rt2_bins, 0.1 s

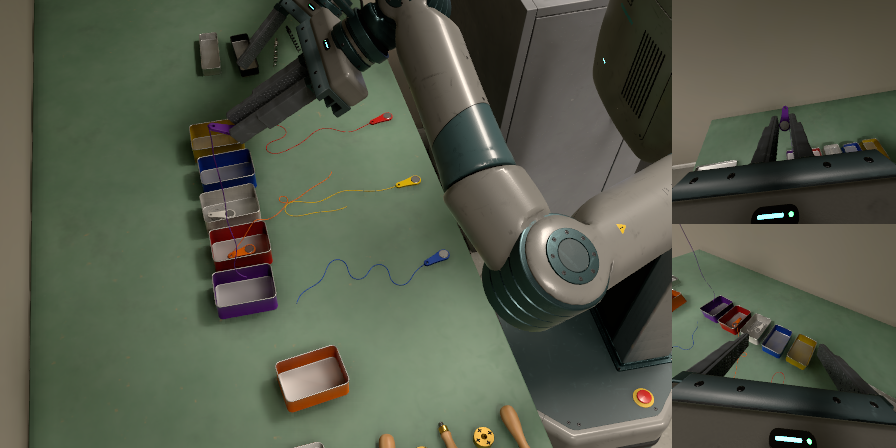R 686 -203 997, 71 33 -62, 42 -91 0, 128. L 737 127 1224, 83 3 -56, 3 -100 0, 20. Camera 731 818 1896, -10 -60 -79, -98 18 -1

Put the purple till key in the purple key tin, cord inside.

0 128 128 128 128 128 128 0 128 128 115 127 130 129 218
